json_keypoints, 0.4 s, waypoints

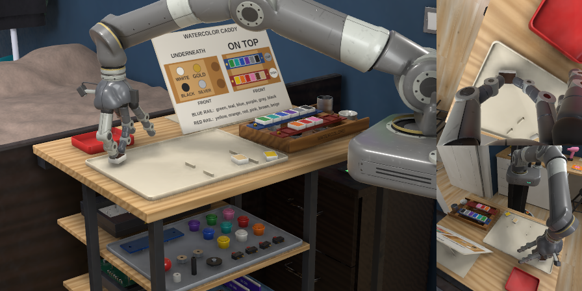R 759 203 48, 0 0 -100, 19 -98 0, 16, tips 0 -22 176, 30 119 162, 0 17 178, -30 119 162. Camera -444 1458 639, 55 -77 -33, -82 -58 -1
{"arm": {"points": [758.9, 202.4, 168.1, 755.4, 220.7, 48.2, 762.2, 185.3, 48.0], "thumb": [0.0, -21.8, 176.3], "index": [30.3, 118.6, 162.0], "middle": [0.0, 17.4, 178.4], "ring": [-30.3, 119.2, 161.6]}}

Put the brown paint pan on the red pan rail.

{"arm": {"points": [717.4, 137.6, 194.9, 713.5, 147.2, 74.9, 720.5, 127.5, 74.9], "thumb": [0.0, -18.4, 175.4], "index": [30.3, 114.2, 165.6], "middle": [0.0, 12.6, 176.7], "ring": [-30.3, 114.6, 165.3]}}
